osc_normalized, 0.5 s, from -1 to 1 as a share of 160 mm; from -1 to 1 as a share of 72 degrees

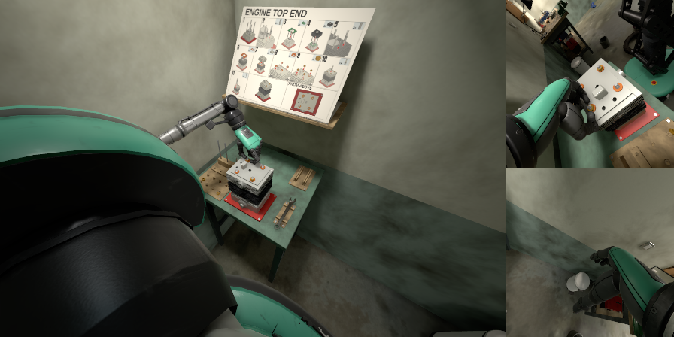R 378 -440 493, 0 0 -100, 100 0 0, 96, tips 15 -12 123, 21 106 124, 4 106 125, -13 107 122, -28 104 102. L 411 406 183, 0 0 -100, -3 100 0, 10, tips 17 -29 106, 18 -65 108, 6 -43 74, -10 -40 66, -22 -40 59. Base. Head 43 45. Camera 64 55 640, 51 48 -71, 68 -73 -1

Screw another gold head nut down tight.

[0.000, 0.000, 0.000, 0.000, 0.000, 0.000, -1.00, 0.000, 0.000, 0.000, 0.000, 0.000, 0.000, 0.000, 0.000, 0.000, 0.000, 0.000, 0.000, 0.000, 0.000, 0.000, 0.004, 0.009, 0.004, 0.002, -0.004, 0.278, 0.80, 0.000, 0.000, 0.000, 0.000, 0.000, 0.000, 0.000, 0.000, 0.000, 0.000, 0.000, 0.000, 0.000, 0.000, 0.000, 0.000, 0.000, 0.000, 0.000, 0.000]
